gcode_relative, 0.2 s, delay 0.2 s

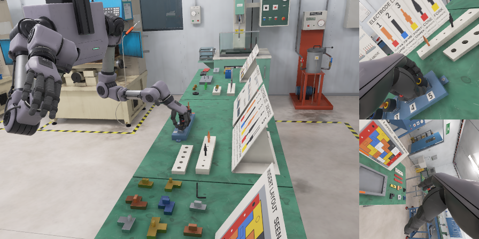R 483 -506 443, 2 -57 -82, 96 -23 19, 96, tips 15 -12 123, 26 105 124, 5 106 125, -16 106 122, -40 102 103. L 364 292 66, 0 0 -100, -95 -32 0, 25, tips 15 -29 124, 22 -69 125, 5 -69 125, -11 -40 62, -27 -38 56. Base. Camera 1120 -871 666, -51 78 -38, 85 53 -6

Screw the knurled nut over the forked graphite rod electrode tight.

T2 G91 G1 X0.5 Y1.4 Z-0.3 A-0.2 B0.0 C-23.4 S10.4
T2 M100 (ring) 0.0 -1.0 -1.0
T2 M100 (little) 0.0 0.0 -1.6
